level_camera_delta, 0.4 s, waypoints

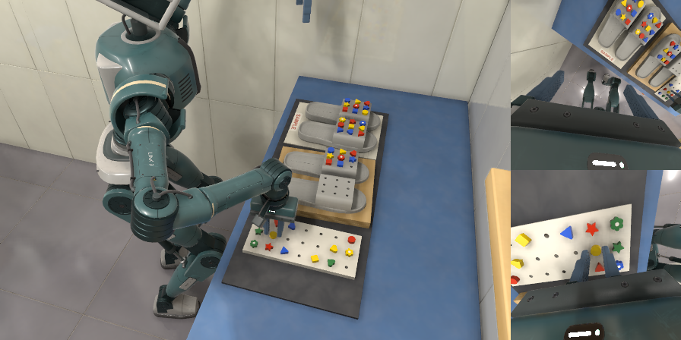R 34 928 716, 0 100 0, -97 0 24, 24. L 133 588 1280, 0 100 0, 9 0 -100, 110. Base. Camera 971, -1 70 71, 100 1 0

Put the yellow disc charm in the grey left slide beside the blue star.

R500507500 L500500500 B500500500
